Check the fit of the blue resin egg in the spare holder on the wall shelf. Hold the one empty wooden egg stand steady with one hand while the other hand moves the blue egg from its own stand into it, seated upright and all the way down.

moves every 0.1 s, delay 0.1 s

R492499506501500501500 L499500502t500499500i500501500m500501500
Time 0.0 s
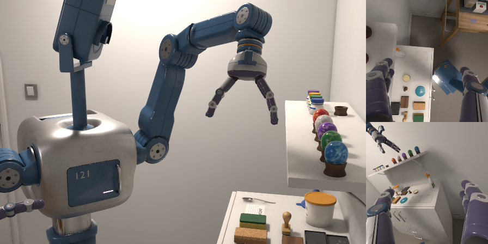C513 R430590420599508511508530405126t500425646i512574647m488574647e316566477 L534551484485590459403494523126t500575645i512426647m488426647e494518576

L502498501499500500500t500488500i500512500m500512500
L506498497497500500500
L511498494496499499500t500489500i500511500m500511500
L514499492494499499500t500492499i500510499m500510499
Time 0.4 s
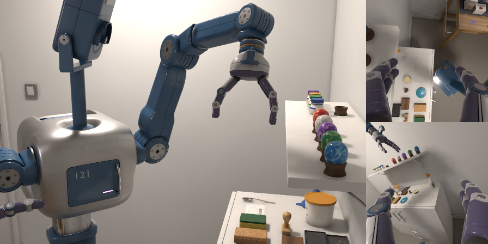C513 R429590420599509511508531405126t500425646i512574647m488574647e317565477 L536550483485589457403495523110t500565646i512437647m488437647e495519576

L517498491493499499500t500494500i500511500m500511500
R491499507500500500500 L520498490492499498500t500494500i500511500m500511500
L522497488491499498500t500494500i500512500m500512500
L523497485490499498500t500493500i500512500m500512500
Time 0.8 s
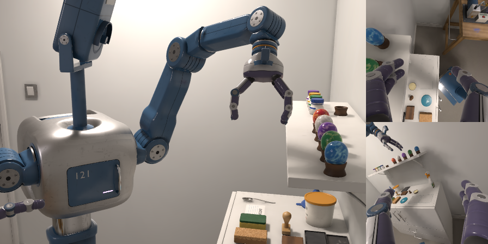C513 R429590420599509511508531405126t500425646i512574647m488574647e317566477 L546549476488583446402500522089t500556646i512450647m488450647e501521573

L524496483490500498500t500492500i500512500m500512500
L524496483491500498500t500492500i500505500m500505500
L525497483490499498500t500491500i500505500m500505500
L525498486490499497500t500491500i500504500m500504500
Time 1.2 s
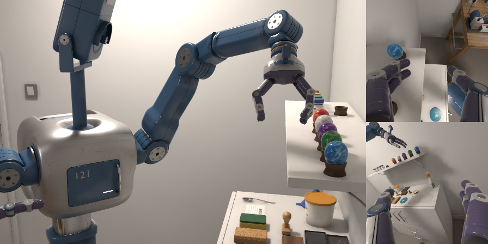C513 R429590420599509511508531405126t500425646i512574647m488574647e317566477 L556547468489577437402505522071t500548646i512460647m488460647e507525568

L524499490489498497500t500491500
R492499507 L522502495489498499500t500499500i500504500m500504500
L520504499490498499500t500490499i500510499m500510499
L518505501490498499500t500496499i500503499m500503499
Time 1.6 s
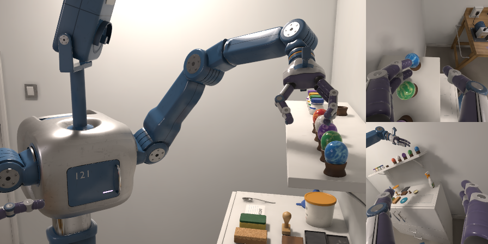C513 R429590420599509511508531405126t500425646i512574647m488574647e317566477 L569548462493565424402511519058t500540646i512465647m488465647e514530566

L514507503491497500500t500487498i500508499m500508499
L512507504493497500500t500502500i500495500m500495500
L509507502494498500500i500495501m500495501
L507508499495498500500
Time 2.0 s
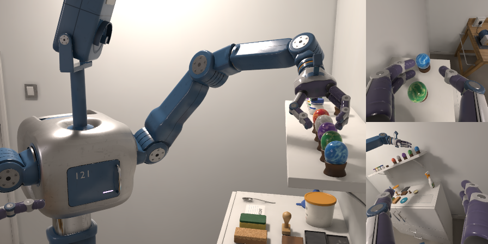C513 R429590420599509511508531405126t500425646i512574647m488574647e317566477 L575550462495556417402512514051t500535645i512467646m488467646e518531570

L504508498497499500500
L501507496
L498505498
L497502501
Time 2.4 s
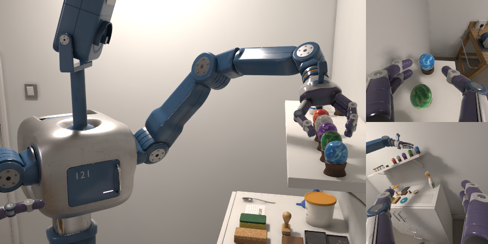C513 R430590420599509511508531405126t500425646i512574647m488574647e317566477 L576554459495554416402513514057t500538645i512464647m488464647e519532569

L498499503499499500500
hold
hold
L499504499
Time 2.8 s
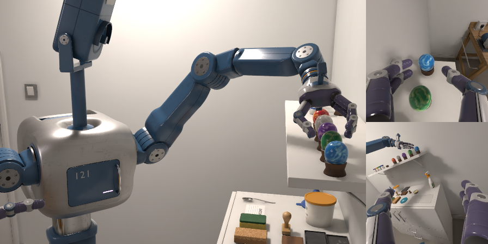C513 R429590420599509511508531405126t500425646i512574647m488574647e317566477 L576553459496553415402513513057t500538645i512464647m488464647e519532569

L499511492500500500500
L499515487
L499516485500500500500
L499514487
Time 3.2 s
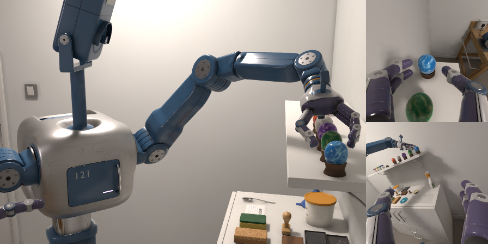C513 R429590420599509511508531405126t500425646i512574647m488574647e317566477 L577559452495553416402513514057t500538645i512464647m488464647e519534564

L498511491
L497507497
hold
L498499504500500500500
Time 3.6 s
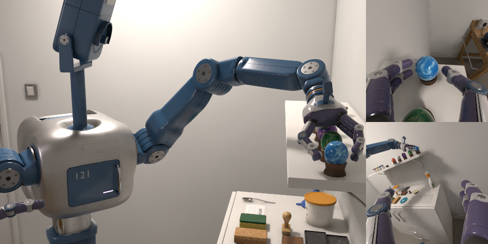C513 R429590420599509511508531405126t500425646i512574647m488574647e317566477 L576563449495553416402513514057t500538645i512464647m488464647e520536561

L499499504
L499500503
hold
hold
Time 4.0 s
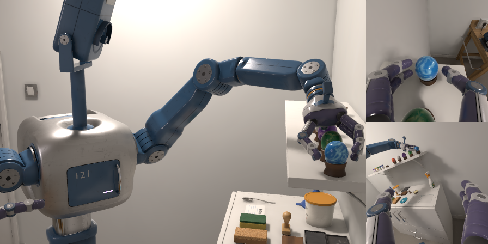C513 R429590420599509511508531405126t500425646i512574647m488574647e317566477 L576563449494554416402513514057t500538645i512464647m488464647e520536560

hold
L498498505
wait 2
Lt500499500i500501500m500501500
Lt500489500i500510500m500510500
Lt500493499i500506499m500506499
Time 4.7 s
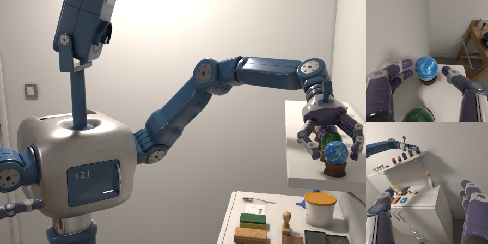C513 R429590420599509511508531405126t500425646i512574647m488574647e317566477 L576562449494554416402513514057t500538645i512464647m488464647e520536561

Lt500496500i500505500m500505500
Lt500496500i500505500m500505500
Lt500491499i500507499m500507499
Lt500481494i500515496m500515496
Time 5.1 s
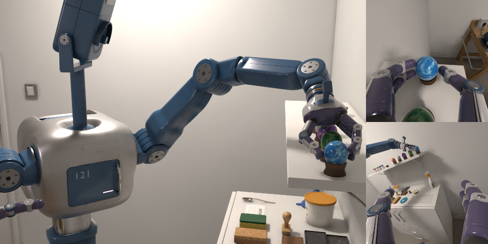C513 R429590420599509511508531405126t500425646i512574647m488574647e317566477 L576562449494554416402513514043t500531645i512470647m488471647e520536560

Lt500475491i500520494m500518494
Lt500478492i500518494m500516495
Lt500484495i500515496m500512497
Lt500487497i500513497m500510498
